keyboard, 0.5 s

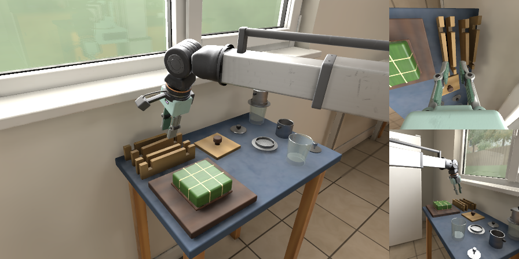R -66 355 644, -20 94 28, -55 -34 76, 24. Base. Camera 492, 1 48 88, 100 -2 0

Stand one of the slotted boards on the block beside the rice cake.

> d2 f53 s5 q1
